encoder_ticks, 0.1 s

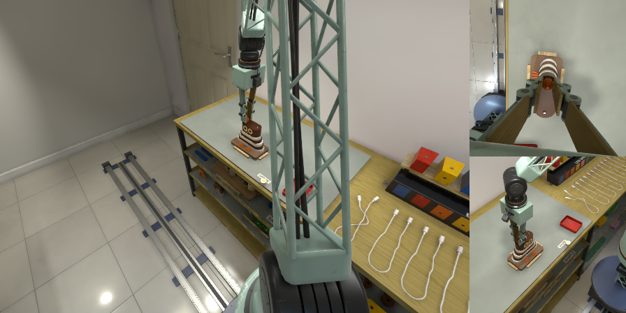R joints 38 35 101 0 45 -36, 634 -477 185, 0 0 -100, -4 -100 0, 23. Torso joints 92. Camera 41 153 727, 53 -50 -68, -68 -73 0
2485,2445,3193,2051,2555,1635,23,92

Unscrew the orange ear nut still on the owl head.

2484,2445,3194,2050,2555,1420,17,92
